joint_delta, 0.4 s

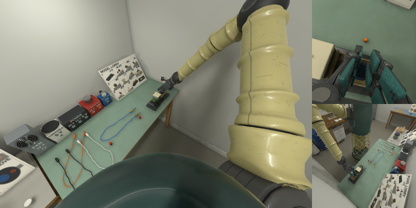R joints 125 26 12 103 71 -8 49, 830 -231 856, 45 41 -80, 67 -74 0, 17. Torso joints 642. Base. Camera 126 -18 1488, 64 -15 -75, -23 -97 0

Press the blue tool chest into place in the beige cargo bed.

R500500500500500500501510 B500500500
